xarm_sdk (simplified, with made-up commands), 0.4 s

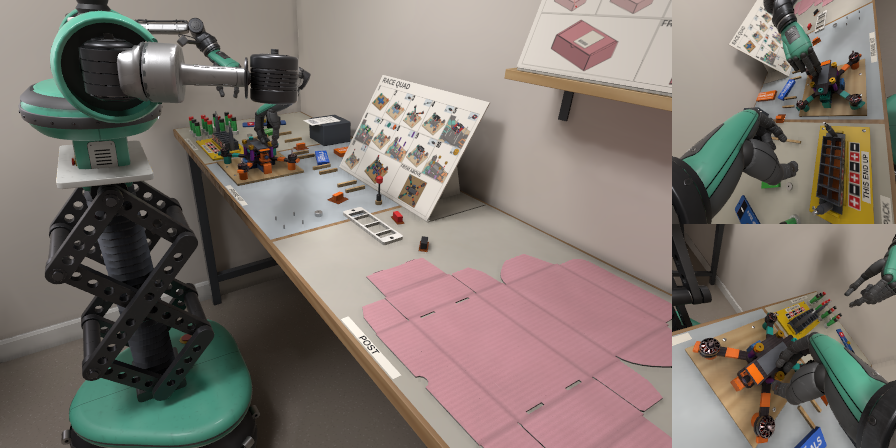R 420 76 93, 0 1 -100, -43 90 1, 20, tips 15 29 125, 24 64 125, 7 65 126, -9 40 66, -21 39 60. L 384 354 185, 0 0 -100, -64 77 0, 21, tips 15 -22 125, 15 -72 125, 6 -44 75, -10 -40 66, -21 -39 60. Base. Camera 2 -1163 494, 40 79 -47, 89 -46 -1
right.set_servo_cartesian([419.9, 76.3, 93.5, 179.7, 0.4, -154.7])
right.set_gripper_position(177)
right.move_thumb(15.3, 29.4, 124.8)
right.move_index(24.1, 64.3, 125.0)
right.move_middle(6.6, 64.6, 125.7)
right.move_ring(-9.5, 39.7, 65.9)
right.move_little(-21.3, 39.0, 59.6)
left.set_servo_cartesian([384.1, 354.0, 184.6, -179.7, 0.1, -140.6])
left.set_gripper_position(188)
left.move_thumb(15.4, -21.6, 124.7)
left.move_index(14.9, -72.1, 125.3)
left.move_middle(6.3, -43.7, 74.6)
left.move_ring(-10.0, -40.1, 66.0)
left.move_little(-21.1, -38.9, 59.7)
base.move(0.0, 0.0, 0.0)

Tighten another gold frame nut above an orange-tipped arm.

right.set_servo_cartesian([421.2, 75.5, 92.0, 179.8, 0.6, -154.6])
right.set_gripper_position(110)
right.move_thumb(15.3, 35.4, 124.8)
right.move_index(24.1, 60.3, 126.0)
right.move_middle(6.6, 58.6, 125.7)
right.move_ring(-9.5, 39.8, 65.3)
right.move_little(-20.9, 39.1, 59.4)
left.set_servo_cartesian([383.8, 353.6, 185.1, -179.7, 0.1, -140.6])
left.set_gripper_position(184)
left.move_thumb(15.5, -21.6, 124.8)
left.move_index(15.1, -71.9, 125.3)
left.move_middle(5.4, -43.8, 75.2)
left.move_ring(-10.1, -40.1, 66.5)
left.move_little(-20.8, -38.9, 59.7)
base.move(0.1, 0.1, 0.0)
